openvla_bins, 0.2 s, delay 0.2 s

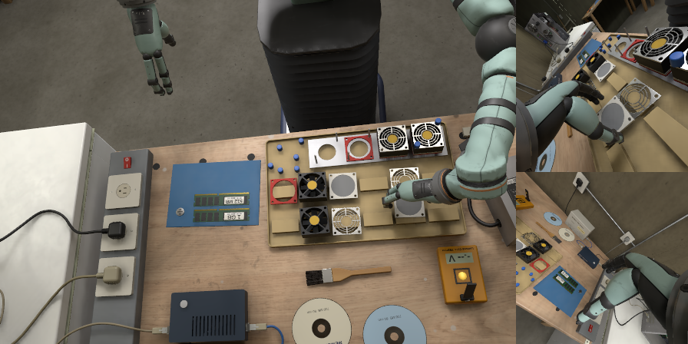R -155 -186 838, 20 38 90, -3 92 -38, 81, tips 13 -10 103, 18 89 104, 3 90 105. L 313 58 994, 19 34 92, 98 -5 -18, 68, tips 13 1 105, 18 -79 105, 3 -80 105. Camera 1900, -20 -38 -90

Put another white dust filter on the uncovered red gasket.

128 128 128 128 128 128 255 128 128 128 128 128 128 128 128 128 129 129 130 128 128 128 213 128 128 128 128 128 128 128 128 128
